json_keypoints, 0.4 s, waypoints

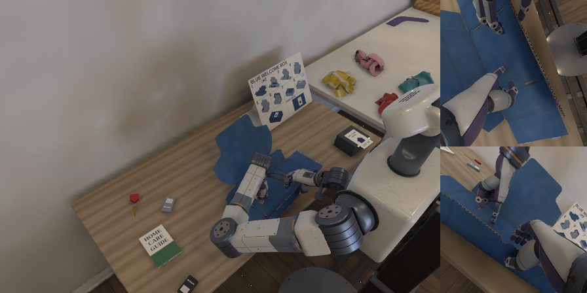R 363 -66 56, 21 5 -98, 96 20 22, 38, tips 15 21 124, 21 73 125, 4 73 125, -12 75 122, -28 76 109. L 416 113 50, -19 60 -78, -24 74 63, 0, tips 32 -78 95, 27 -146 94, 5 -40 64, -10 -38 59, -22 -37 54. Base. Camera -38 720 1169, 52 -47 -72, -66 -75 1
{"right": {"points": [337.6, -72.8, 173.2, 335.6, -72.1, 49.8, 390.8, -60.7, 62.5], "thumb": [14.9, 20.5, 124.1], "index": [20.6, 73.5, 125.2], "middle": [4.1, 73.3, 124.8], "ring": [-12.4, 74.6, 121.8], "little": [-27.6, 75.9, 109.4]}, "left": {"points": [439.5, 41.6, 143.6, 414.0, 120.7, 56.5, 418.8, 105.8, 43.9], "thumb": [32.3, -78.0, 94.8], "index": [26.7, -146.1, 94.0], "middle": [5.0, -40.0, 64.0], "ring": [-9.9, -37.8, 58.7], "little": [-22.2, -37.1, 54.5]}, "base": [0.0, 0.0, 0.000]}

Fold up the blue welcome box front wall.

{"right": {"points": [348.2, -70.3, 168.4, 335.4, -71.4, 45.9, 390.5, -66.2, 52.8], "thumb": [15.8, 22.4, 123.8], "middle": [4.2, 72.5, 124.8], "little": [-27.6, 76.1, 109.4]}, "left": {"points": [439.3, 41.7, 133.9, 412.6, 125.1, 51.2, 417.1, 110.9, 37.9], "thumb": [32.3, -78.0, 94.9], "index": [28.7, -147.1, 92.2], "middle": [5.0, -40.0, 63.9], "ring": [-10.2, -37.9, 59.2], "little": [-22.0, -37.1, 54.5]}, "base": [0.0, 0.2, 0.000]}
